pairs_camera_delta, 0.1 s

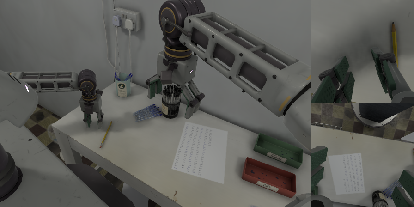R 47 1 601, -4 78 63, -77 -42 48, 112. L -286 88 1033, -5 78 63, 100 5 1, 42. Camera 770, 4 -78 -63

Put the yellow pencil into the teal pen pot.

R: position x=+0 y=+0 z=+0 rotation rx=+0.1 ry=+0.0 rz=+0.0 | L: position x=+4 y=-1 z=+1 rotation rx=-0.1 ry=+0.4 rz=+0.3
